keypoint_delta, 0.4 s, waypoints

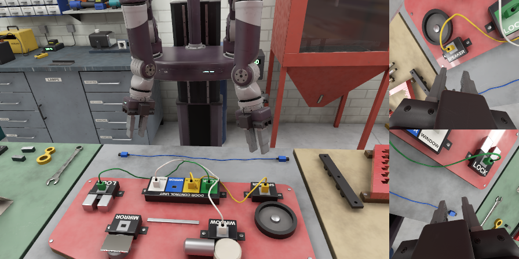R -224 451 725, -23 95 -22, -76 -32 -57, 32. L 172 449 608, 19 94 -28, -62 33 71, 32. Base. Camera 618, -2 52 85, 100 5 0

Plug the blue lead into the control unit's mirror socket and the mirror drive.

R484535525443488554469492528 L532536555565489544535495524
